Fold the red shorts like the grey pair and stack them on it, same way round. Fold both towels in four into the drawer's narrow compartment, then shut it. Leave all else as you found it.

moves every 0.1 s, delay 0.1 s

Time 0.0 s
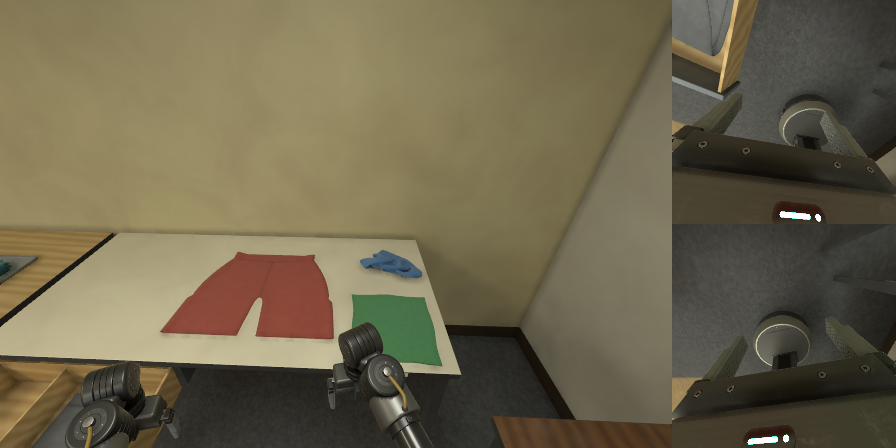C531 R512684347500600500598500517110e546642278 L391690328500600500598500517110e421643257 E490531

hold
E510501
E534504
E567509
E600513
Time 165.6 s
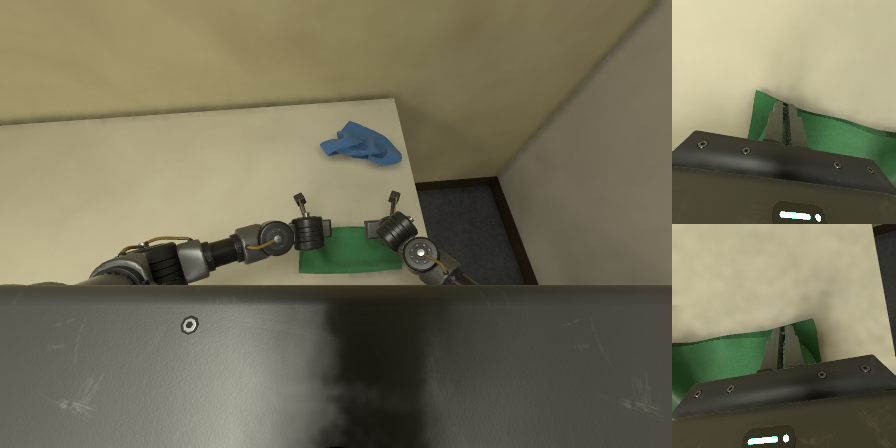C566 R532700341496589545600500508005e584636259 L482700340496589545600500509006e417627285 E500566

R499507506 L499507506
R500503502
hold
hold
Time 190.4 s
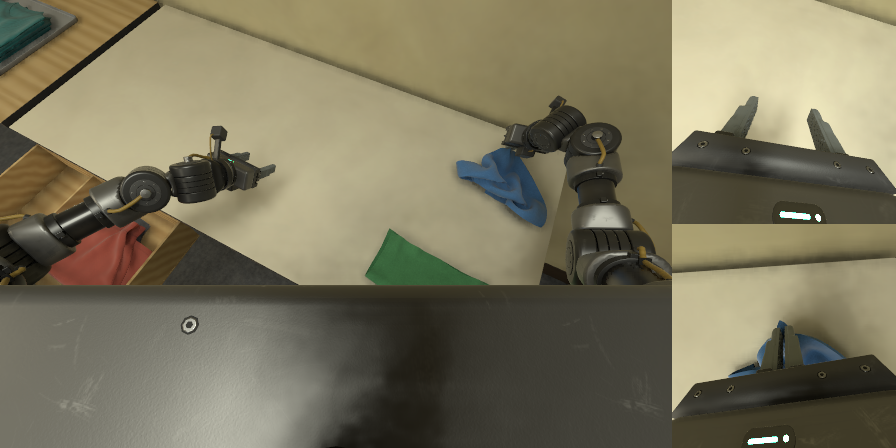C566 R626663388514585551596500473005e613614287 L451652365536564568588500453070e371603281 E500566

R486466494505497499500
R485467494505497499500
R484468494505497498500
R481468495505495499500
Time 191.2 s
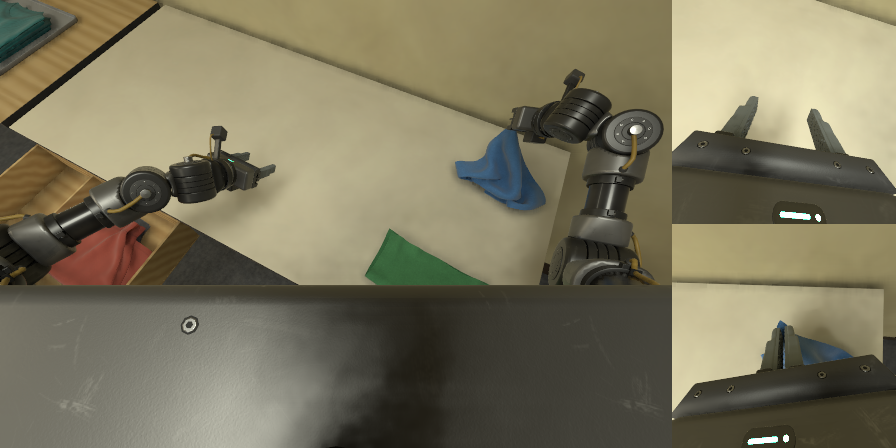C566 R613638384510576564599501484005e608618284 L451652365536564568588500453070e371603281 E500566

R465467497505490501500e514484511
R462468498505490501500e524478510
R460469498505490501500e529473509
R459472498505490500500e526473510
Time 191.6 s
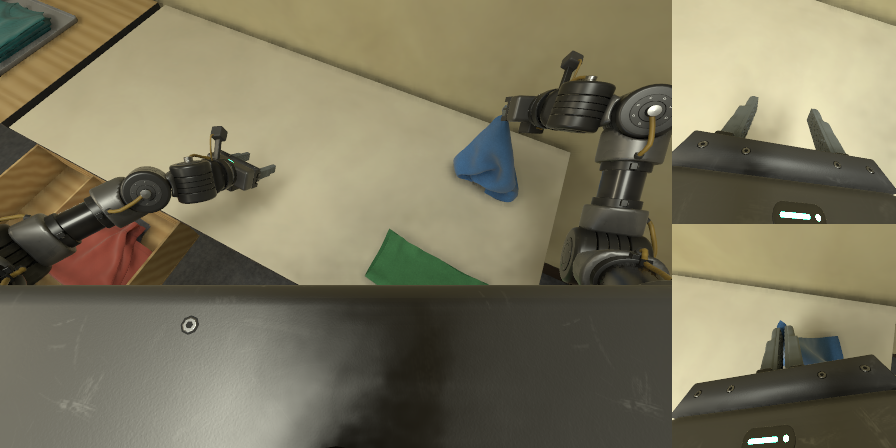C566 R600625383502571570600501497005e613613288 L451652365536564568588500453070e371603281 E500566

R458473497505490500500e518475511
R457475497505490501500e513477513
R457477497505490501500e511478513
R457481496505490501500e510479512
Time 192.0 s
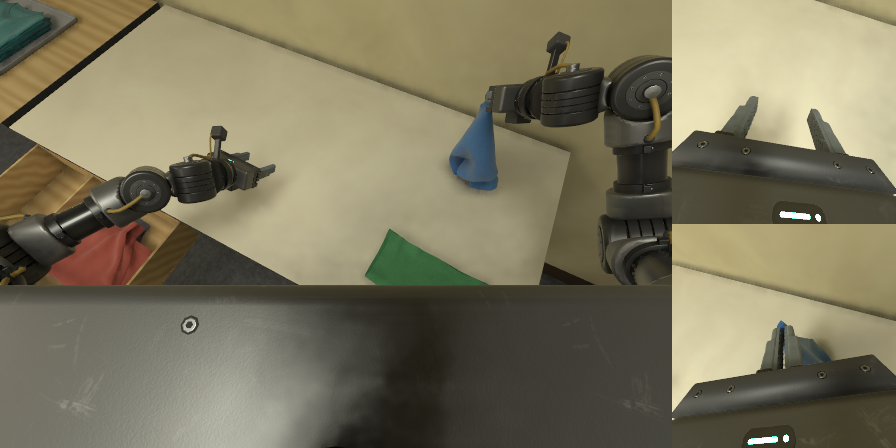C566 R584614381493566575600500509005e621603292 L451652365536564568588500453070e371603281 E500566

R458482495505490501500e508479511
R459484494504489501500e507479512
R459485494503489501500e505479514
R460487494503489501500e504478514
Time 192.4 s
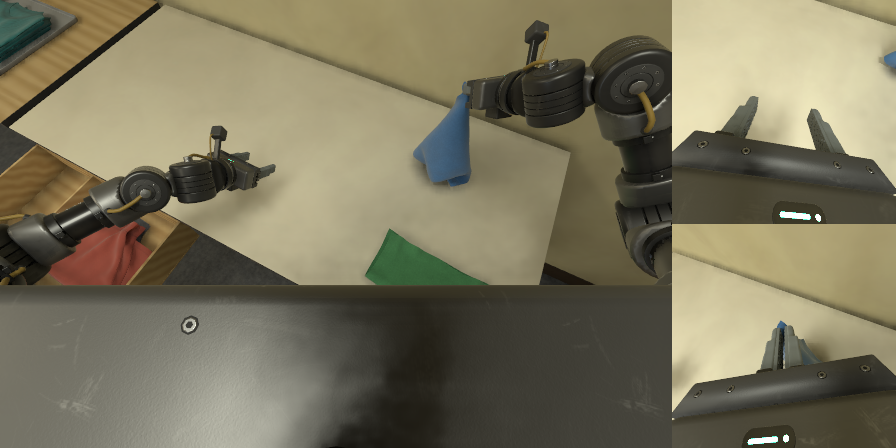C566 R568607380483561577598500522005e624596297 L451652365536564568588500453070e371603281 E500566

R460488493502490502500e503479514
R461489493502490502500e499483514
R461488492502490502500e492491514
R462490492503490501500e486499513
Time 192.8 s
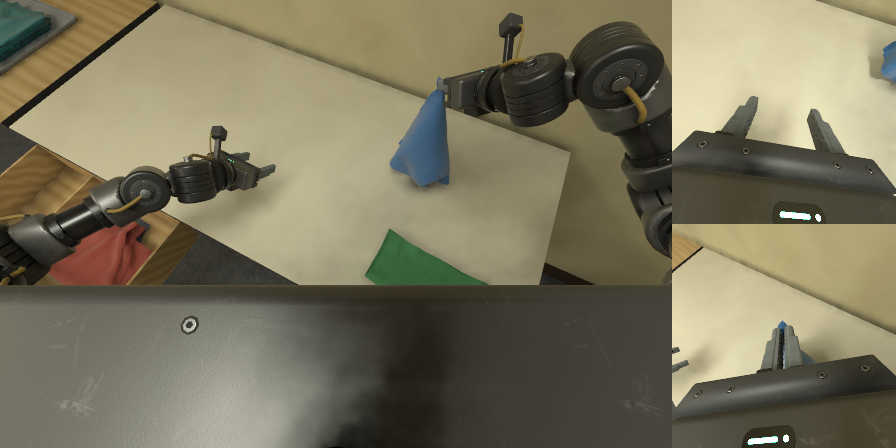C566 R553602377472558576594500535005e624588303 L451652365536564568588500453070e371603281 E500566

R462491492503491501500
R463492493503492501500
R465493493502492502500
R466495493502492502500
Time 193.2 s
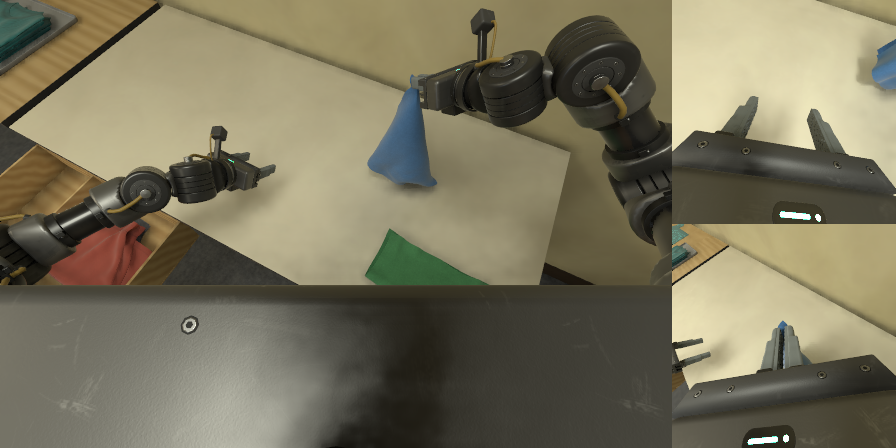C566 R538599374462555575589500546005e618588308 L451652365536564568588500453070e371603281 E500566

R468496493502492501500
R470496493502493501500
R471497493502493501500
R473498493502494501500
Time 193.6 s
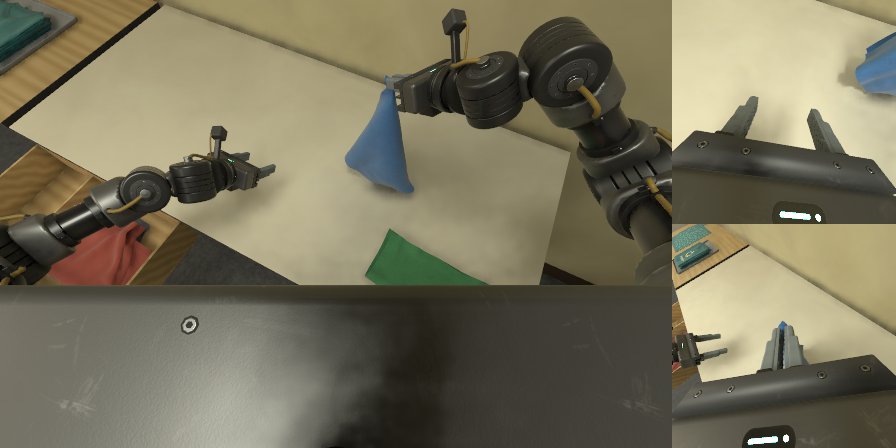C566 R525597372453552572584500554004e611590312 L451652365536564568588500453070e371603281 E500566

R476499494502495501500
R485499496501497501500
hold
hold
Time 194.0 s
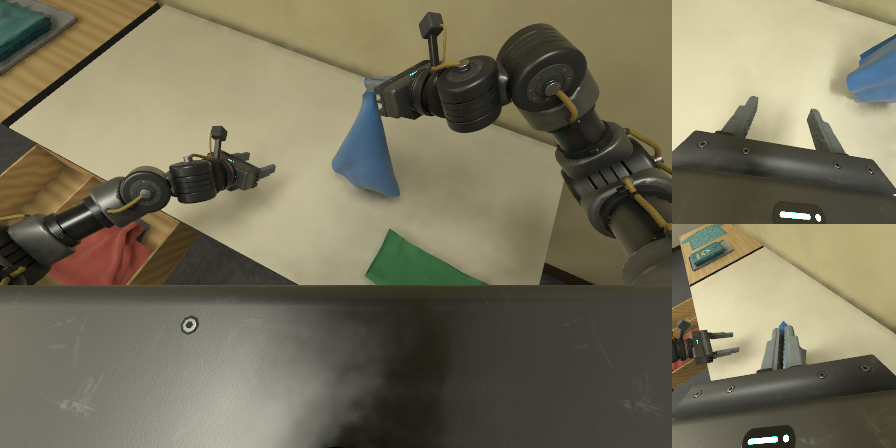C566 R516597369448550569580500560004e606593313 L451652365536564568588500453070e371603281 E500566

R500500500
hold
R500498500 L500498500
R500493500e500491501 L500493500e500493500
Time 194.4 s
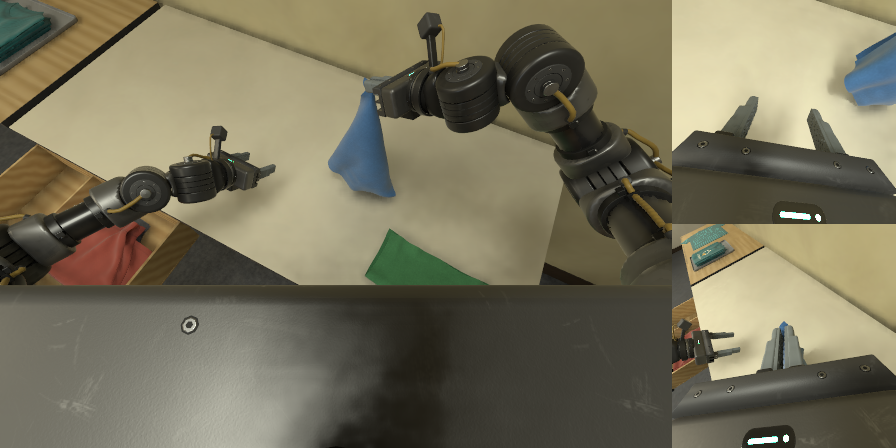C566 R516597369448550569580500560004e606593313 L451652365536564568588500453070e371603281 E500566

R500485500e500483501 L500485500e500485500
R500476499e500475502 L500477500e500478500
R501472499e499472504 L500472499e499475501
R500473499e499473503 L500474499e499476501
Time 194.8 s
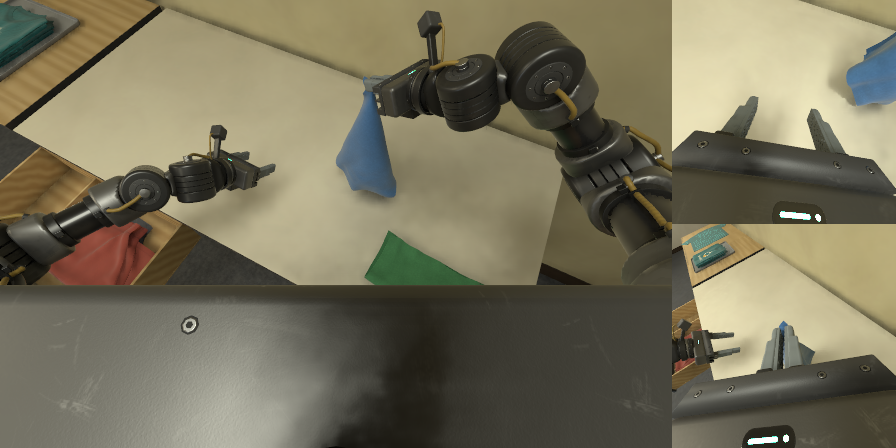C566 R516596369448550569580500560004e606592314 L451651365536564568588500453070e371602281 E500566

R500476500e499475502 L500476500e500477501
R500478500e499477501 L500478501e500478500
R500479500e499479500 L500479501e500479500
R500480500e499480500 L500480500e500479499
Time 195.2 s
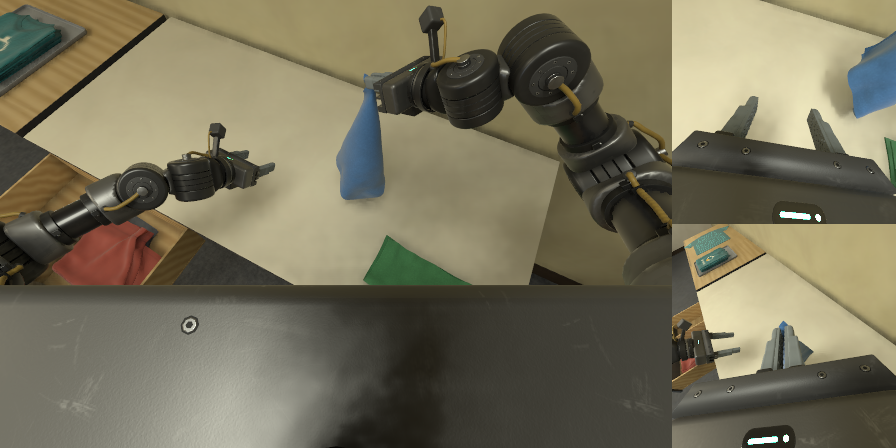C566 R516594369448550569580500560004e606590315 L451650365536564568588500453070e371602282 E500566

R500480499e500479500 L500480499e500479499
R500480499e500480499 L500480499e501480499
R500484500e500484496 L500484500e502481498
R500492500e500492495 Le502488498
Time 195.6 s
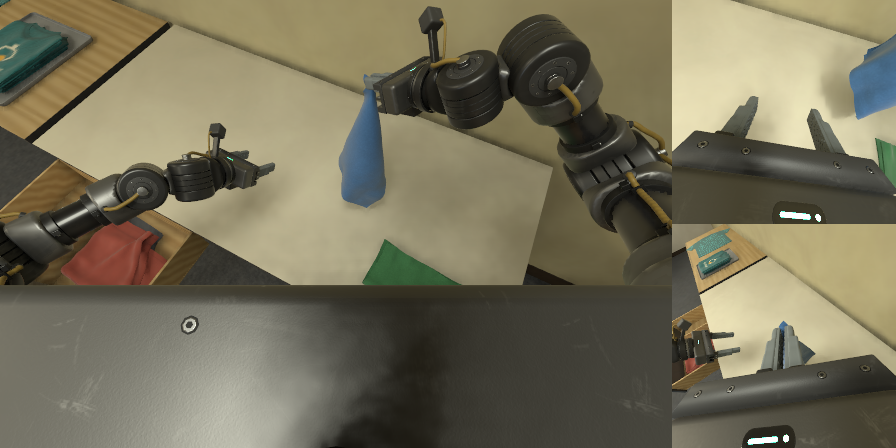C566 R516595369448550569580500560004e606590315 L451650365536564568588500453070e371602282 E500566

Re500498496
hold
L500499500
hold
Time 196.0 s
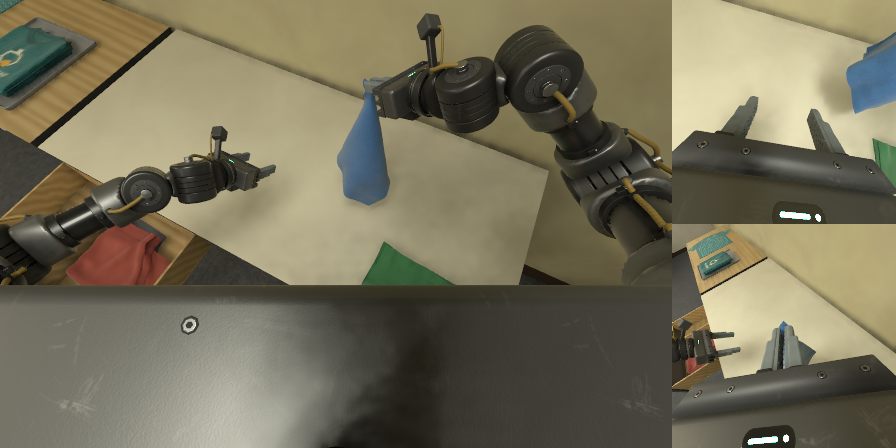C566 R516597369448550569580500560004e606593313 L451652365536564568588500453070e371603281 E500566

hold
hold
hold
R500499500
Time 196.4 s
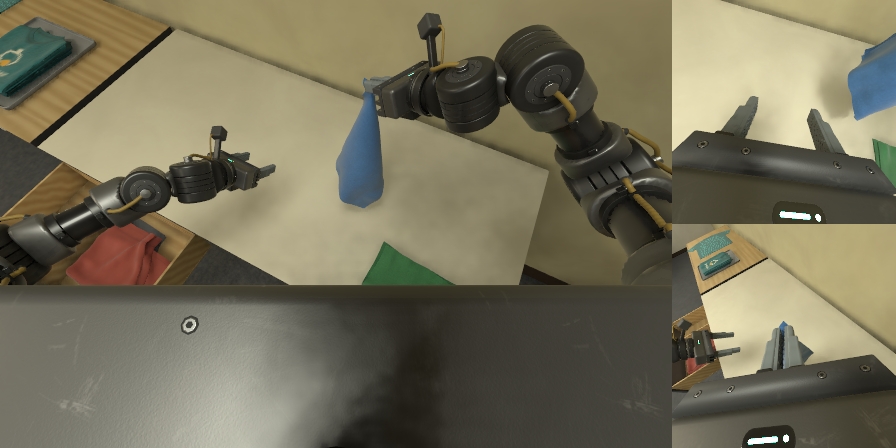C566 R516597369448550569580500560004e606593313 L451652365536564568588500453070e371603281 E500566

hold
hold
hold
hold
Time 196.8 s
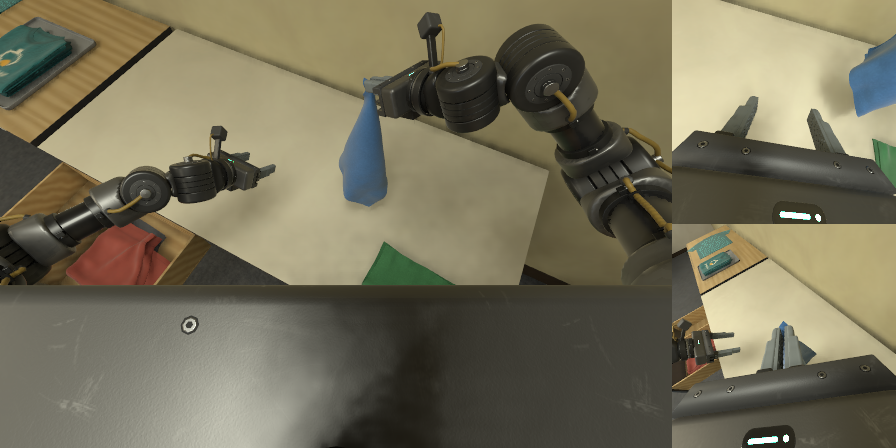C566 R516596369448550569580500560004e606592313 L451652365536564568588500453070e371603281 E500566

hold
hold
hold
hold
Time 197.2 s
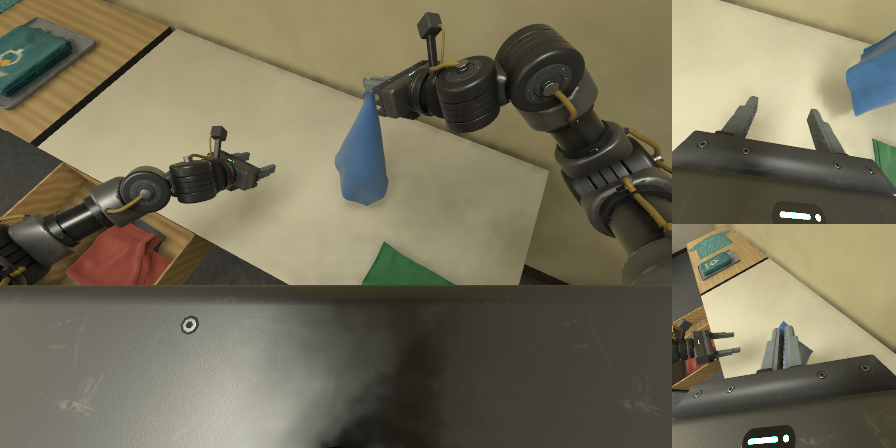C566 R516596369448550569580500560004e606592313 L451652365536564568588500453070e371603281 E500566

hold
hold
hold
hold
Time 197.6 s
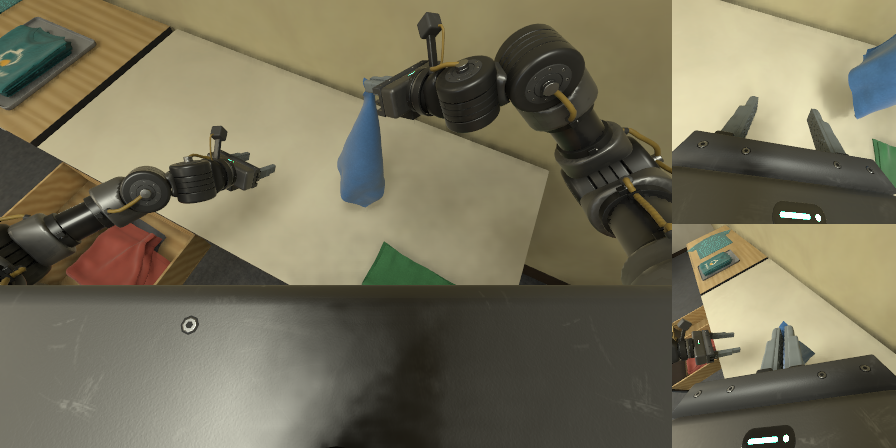C566 R516596369448550569580500560004e606592313 L451652365536564568588500453070e371603281 E500566

hold
hold
hold
hold
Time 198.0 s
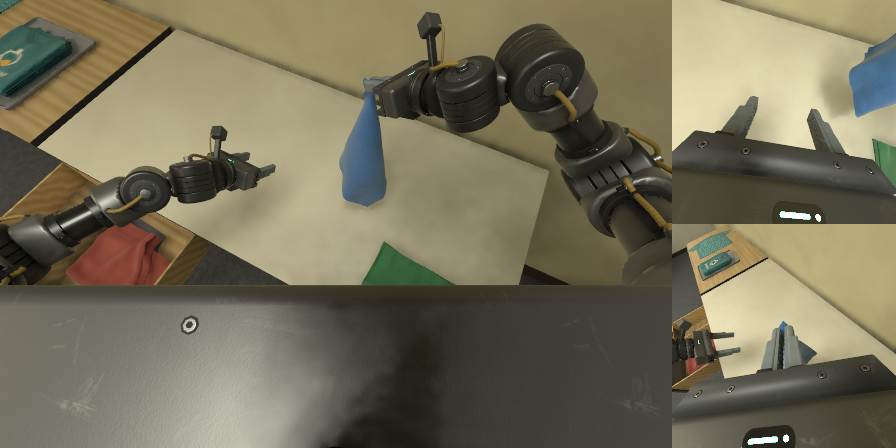C566 R516596369448550569580500560004e606592313 L451652365536564568588500453070e371603281 E500566

hold
hold
hold
hold
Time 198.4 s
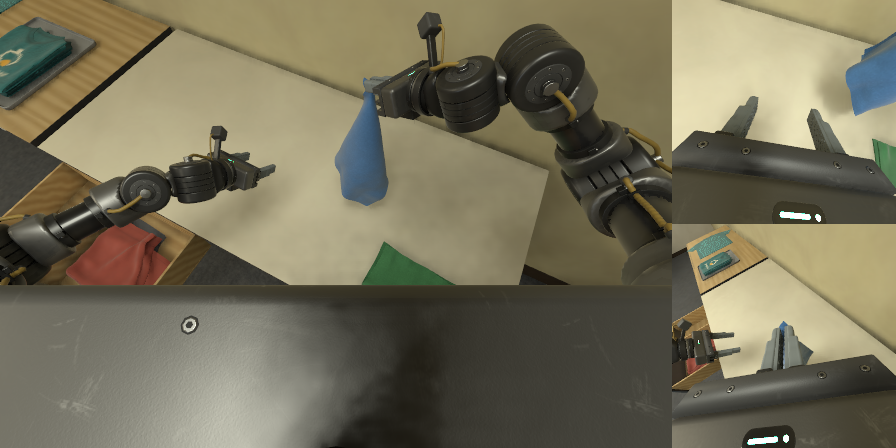C566 R516596369448550569580500560004e606592313 L451652365536564568588500453070e371603281 E500566

hold
hold
hold
hold
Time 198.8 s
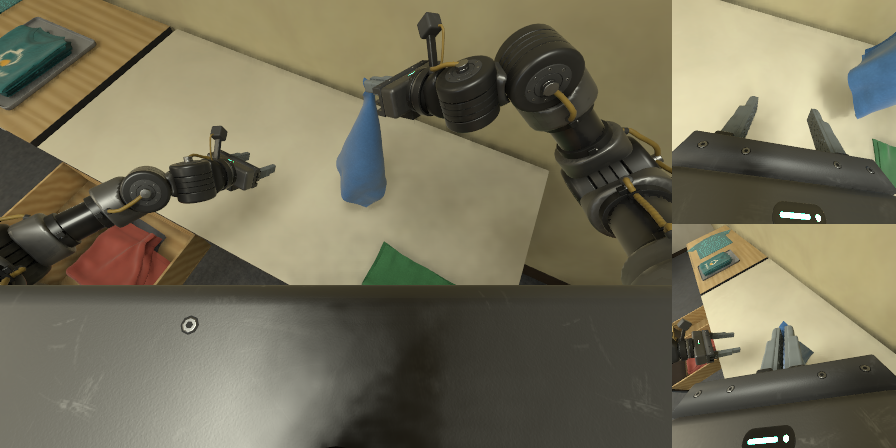C566 R516596369448550569580500560004e606592313 L451652365536564568588500453070e371603281 E500566

hold
hold
hold
hold
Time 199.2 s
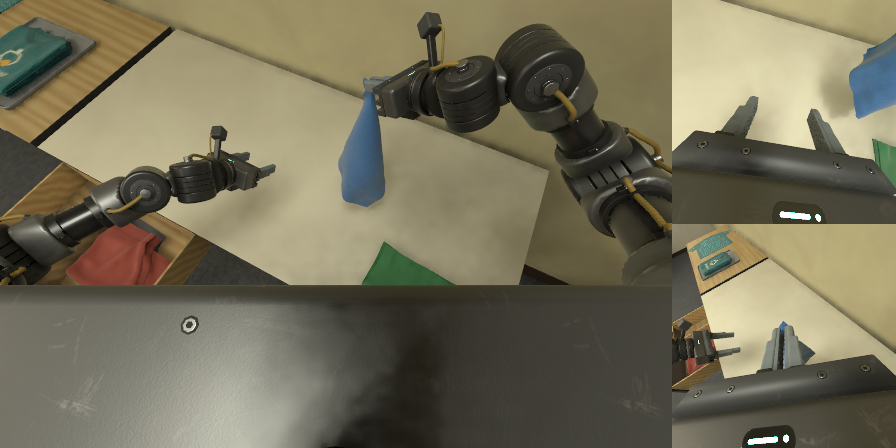C566 R516596369448550569580500560004e606592313 L451652365536564568588500453070e371603281 E500566

hold
hold
hold
hold
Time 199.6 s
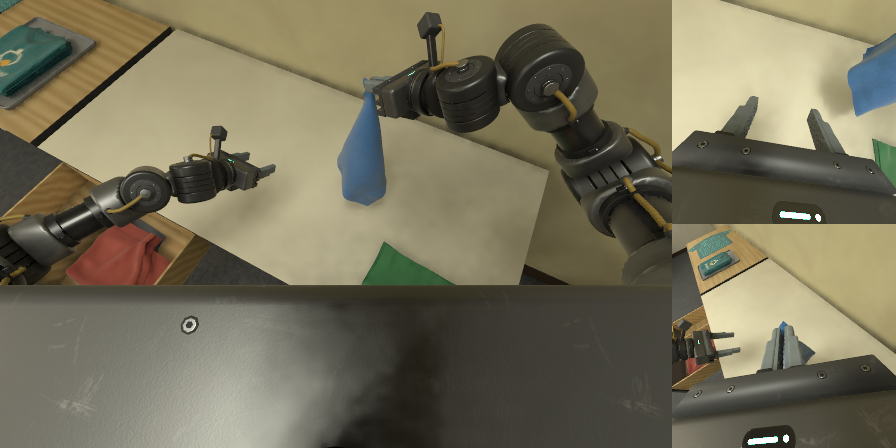C566 R516596369448550569580500560004e606592313 L451652365536564568588500453070e371603281 E500566

hold
hold
hold
hold
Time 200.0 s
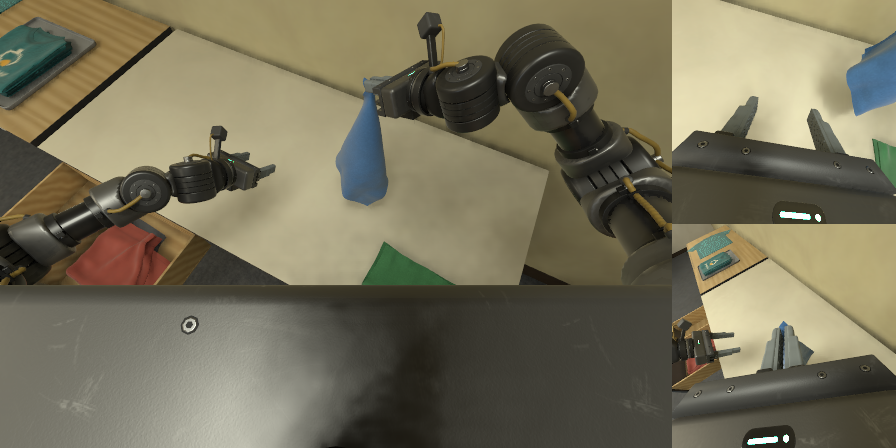C566 R516596369448550569580500560004e606592313 L451652365536564568588500453070e371603281 E500566

hold
hold
hold
hold
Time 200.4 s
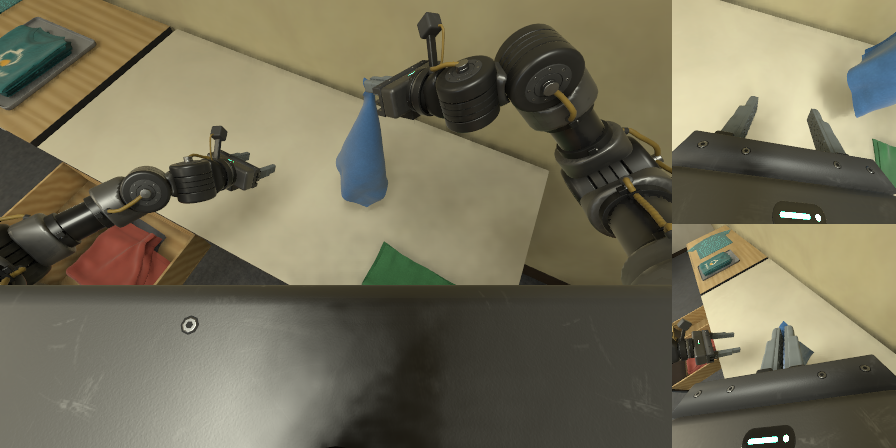C566 R516596369448550569580500560004e606592313 L451652365536564568588500453070e371603281 E500566

hold
hold
hold
hold
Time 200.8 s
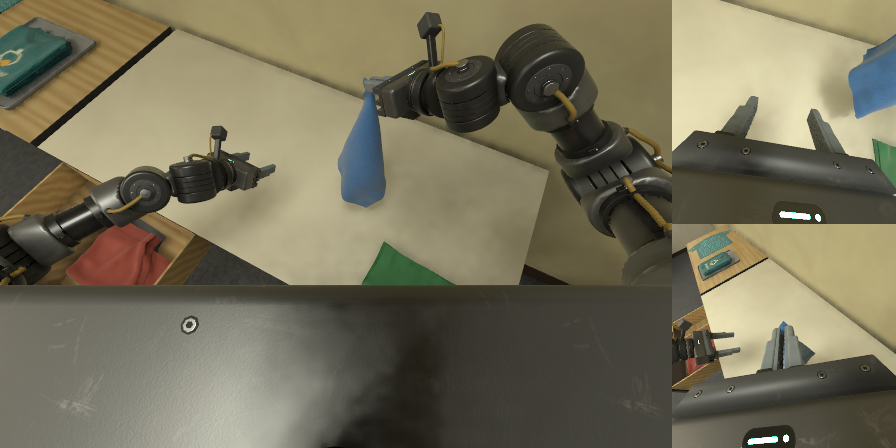C566 R516596369448550569580500560004e606592313 L451652365536564568588500453070e371603281 E500566

hold
hold
hold
hold
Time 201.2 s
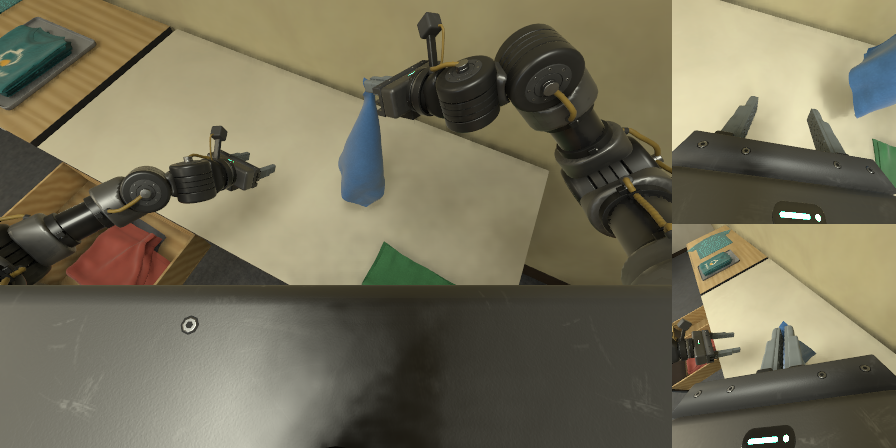C566 R516596369448550569580500560004e606592313 L451652365536564568588500453070e371603281 E500566

hold
hold
hold
hold
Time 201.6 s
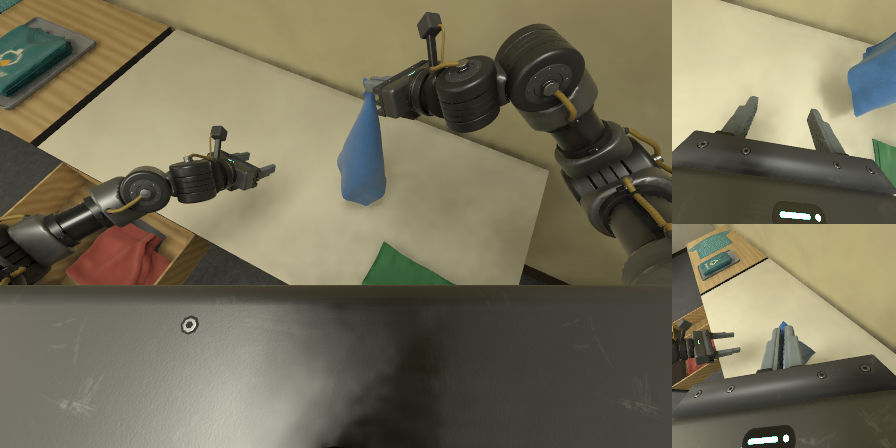C566 R516596369448550569580500560004e606592313 L451652365536564568588500453070e371603281 E500566

hold
hold
hold
hold
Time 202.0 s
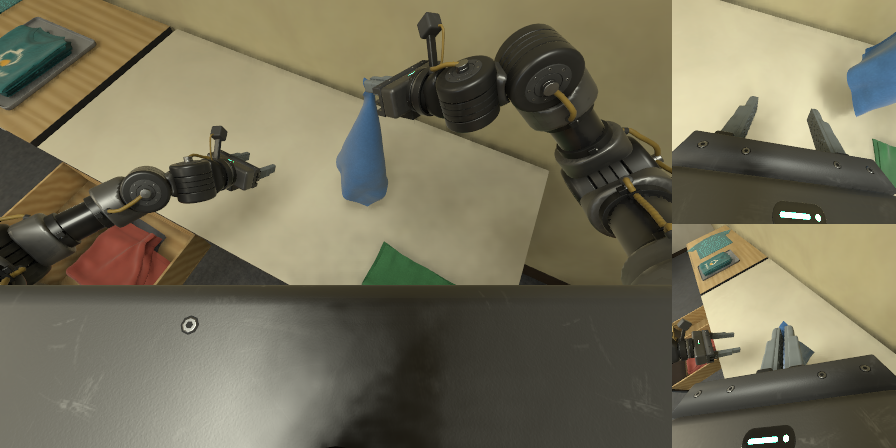C566 R516596369448550569580500560004e606592313 L451652365536564568588500453070e371603281 E500566

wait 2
R500500499500497499500 L501500499500501500500
R500500499500493499500 L503501498501503500500
R501500499500490499500 L504501498501504499500
R501500499499489499500 L505502497501505499497
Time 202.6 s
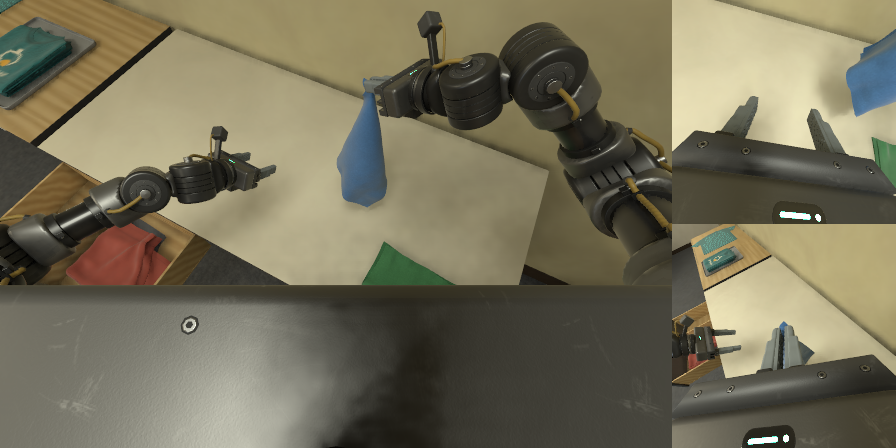C566 R516597369445550566576499564004e607592313 L452652364538564567587500450070e371603281 E500566

R501499499500489498500 L505501497501505499500
R500499499500488498500 L505502497501505499500
R500500499500487498500 L505502497501506499500
R500499499499486499500 L506502497501506499497
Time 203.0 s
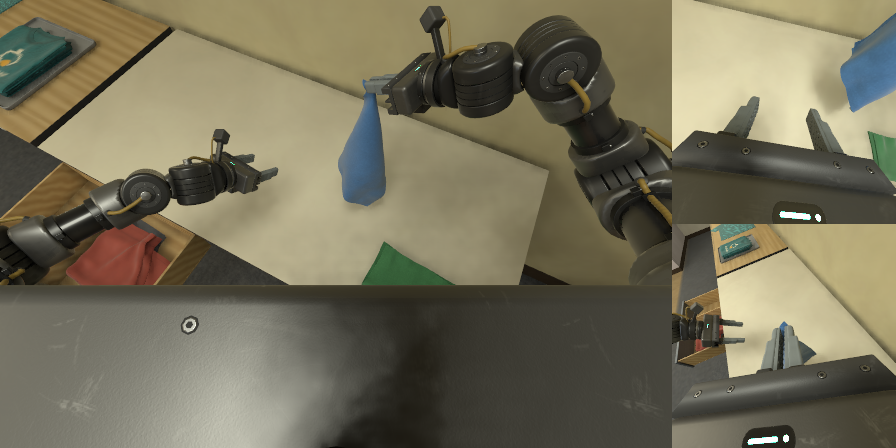C566 R516597369436552557566498576004e610591312 L454653363543562565583500445067e371603281 E500566

R501499499499485499500 L507502496501507499500
R501500498499485498500 L507502496501507499500
R501500498500484498500 L507502496501507499500
R500500498500484498500 L507502496501507499497
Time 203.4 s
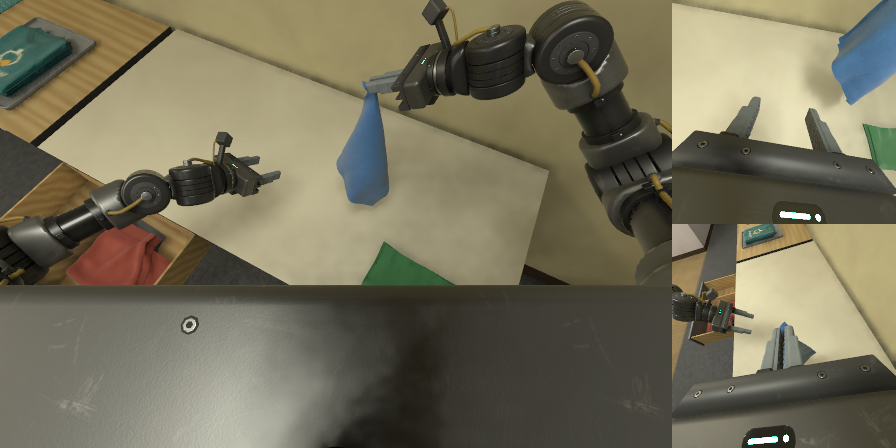C566 R516596368428554543549497587004e612589312 L456654362550561562578500437064e371603281 E500566

R500499499499484498500 L507502496501507498500
R500499499499484497500 L507502496501507498500
R501499499499483497500 L507503496501507499500
R500500498500483498500e497482511 L507503496501507499497
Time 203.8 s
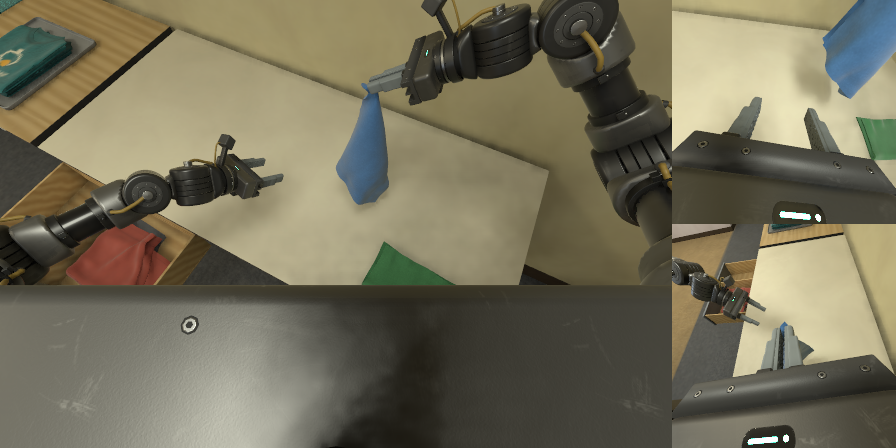C566 R516596368422557526529497596004e612584315 L459655360557559558572499430061e371603281 E500566

R500500498499484498500e499477511 L507503496501507499500
R500500498499484498500e499473512 L507502495501507499500
R501500499499484498500e497470514 L507502495501507499500
R501500499500483498500e495470514 L507502496501507499497
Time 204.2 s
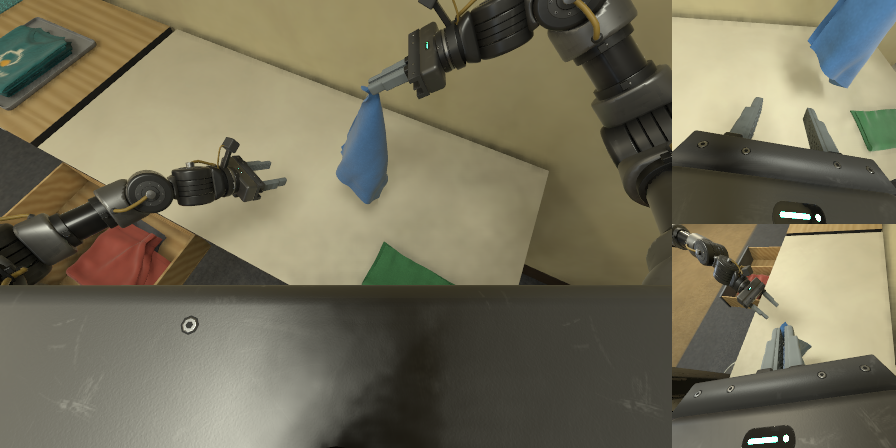C566 R516597367420559507507497600004e611576319 L462656359563557553565499424058e371603282 E500566

R500500499500484497500e492470513 L507502497501507499500
R500499498500485497500e489470514 L507502497501507499500
R500499498499485498500e487470513 L506502496501507498500
R501500498499486498500e486470513 L506502496501507498497
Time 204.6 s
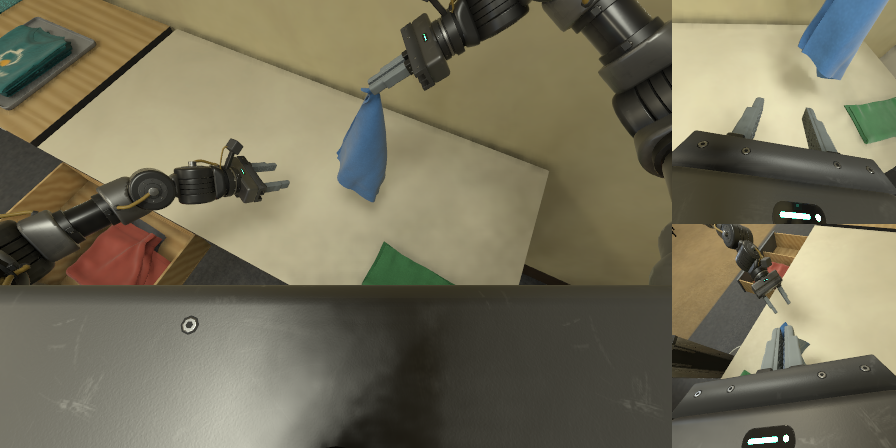C566 R517597367422562490485497599004e608565324 L464657357568556547557499418055e372603283 E500566

R500500499500487498500e485470512 L506502496501506499500
R501499499500487498500 L506501497501506499500
R501499499500488498500e482471510 L505502496501505499500
R500500499499489498500 L505501497501505499500
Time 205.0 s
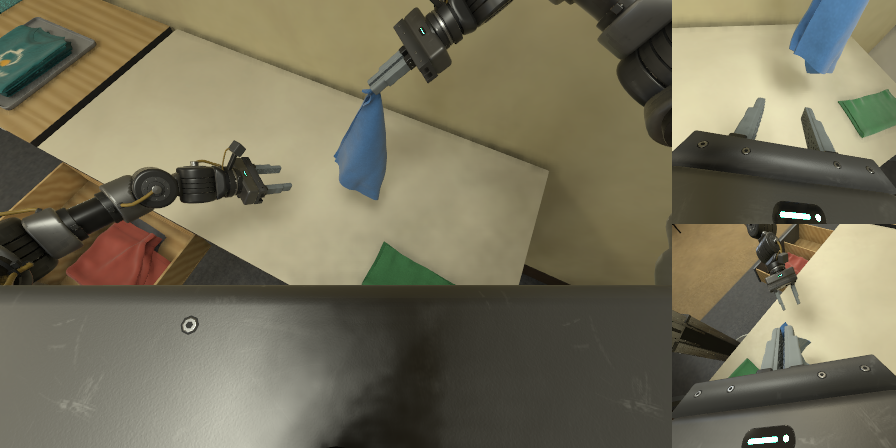C566 R517596366426563476467499595004e602553329 L467657356573554542550500413052e373603284 E500566

R500500499500490498500e481475508 L504501497501504500500
R500500499500491499500 L504501498500504500500
R501499499500495499500
R500500500
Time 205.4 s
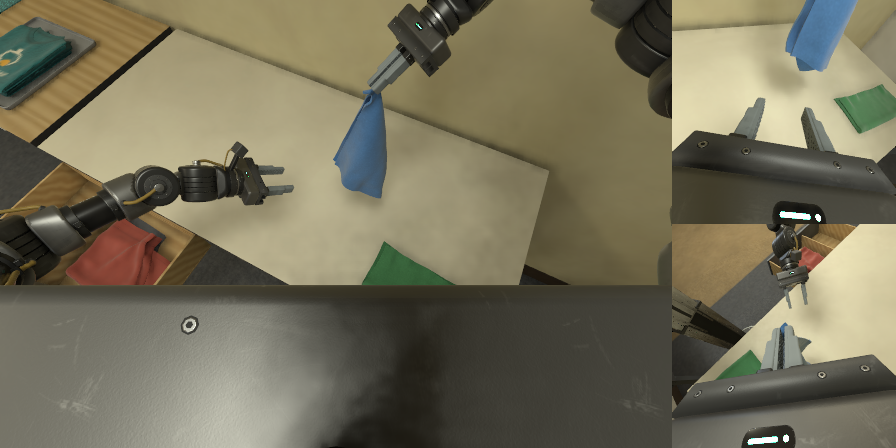C566 R517596366431564466456499590004e595544332 L468658355576553538545500411052e374603285 E500566

hold
hold
hold
hold
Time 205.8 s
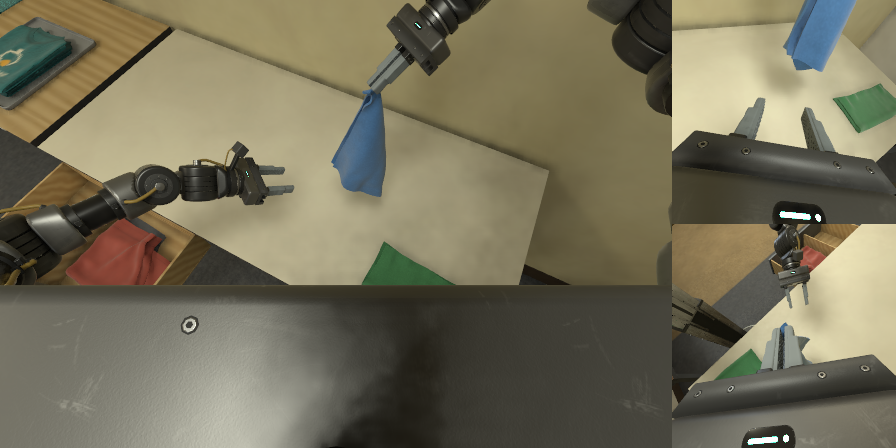C566 R517596366432564466455500589004e593543333 L468658355576553538545500411052e374603286 E500566

hold
hold
hold
hold
hold
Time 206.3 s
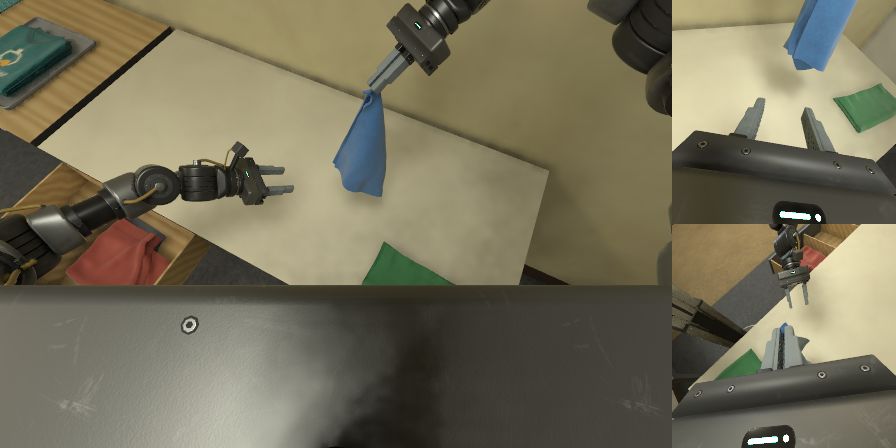C566 R517596366432565466455500589004e593543333 L468658355576553538545500411052e374603286 E500566

hold
hold
hold
hold
hold
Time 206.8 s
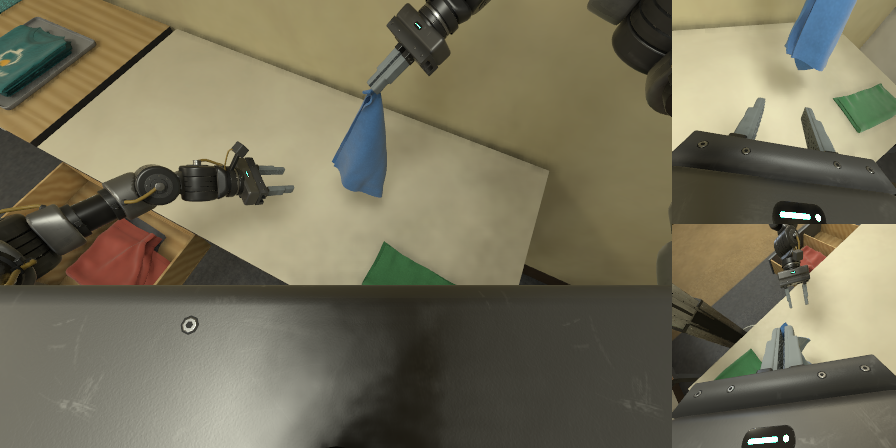C566 R517596366432565466455500589004e594543333 L468658355576553538545500411052e374603286 E500566

hold
hold
hold
hold
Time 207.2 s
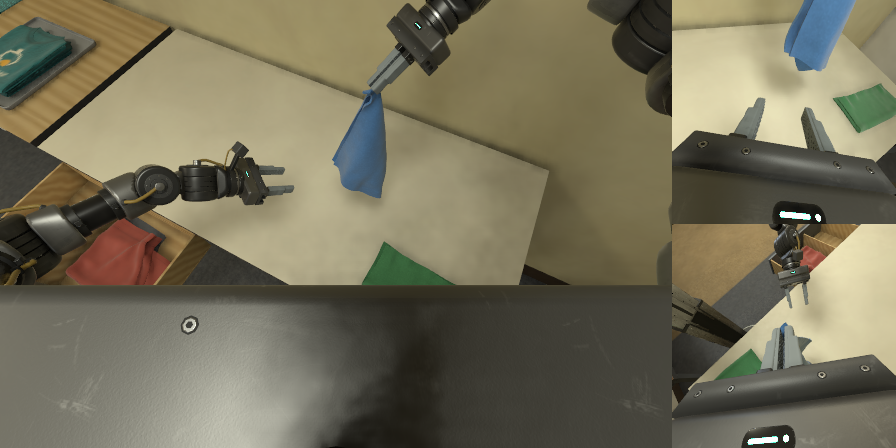C566 R517596366432565466455500589004e593543333 L468658355576553538545500411052e374603286 E500566

hold
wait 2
R500500498500498500500 L503499500501502499497
R500499496500495500500 L505499500501504498500
R500499495500493500500 L507498500501506497500
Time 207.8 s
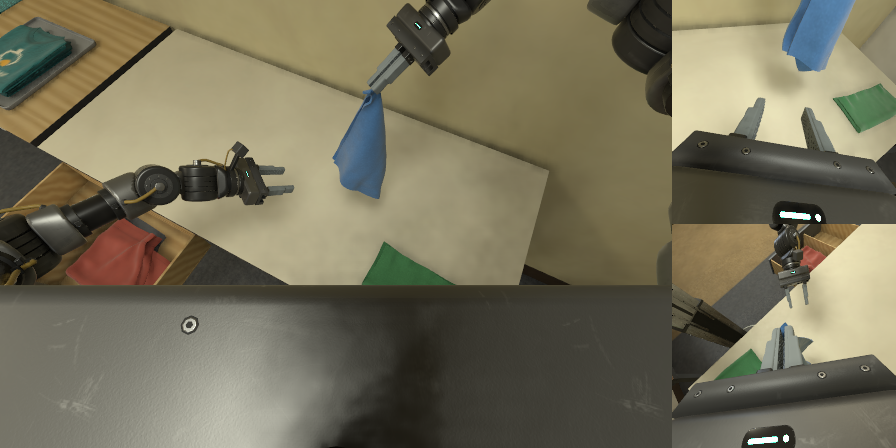C566 R517597366432565465455500589004e593543333 L469658355576553538544500410052e374603286 E500566

R499500495501493500500e489487503 L507498500500506497496
R499501495501492499500e487487503 L509498500501507496500
R500500493500491499500e486486504 L510498500501508496500
R500500493500491500500e483488502 L511498499501509496500
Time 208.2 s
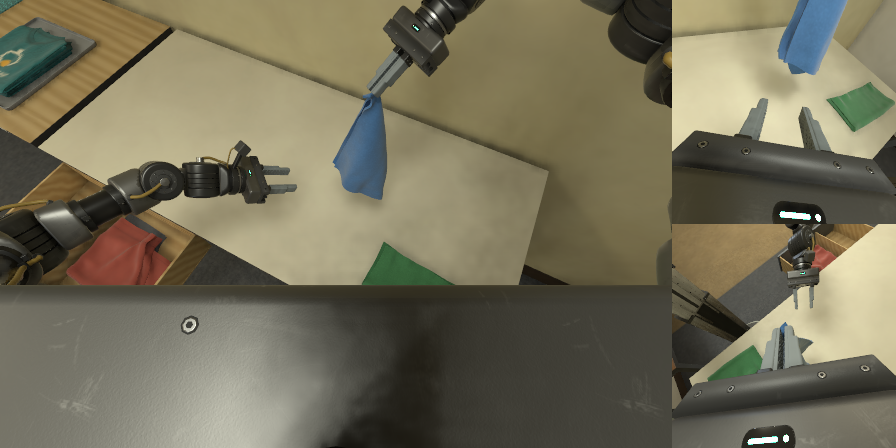C566 R517597364436565460446499584004e589539334 L472658355581549532537499407045e376603288 E500566

R500499494500491500500e483487503 L510496500501509496495
R500500493501490499500 L510497500501509496500
R500500492500490499500 L511499499500509496500
R499499493500490500500 L511497500501509496500
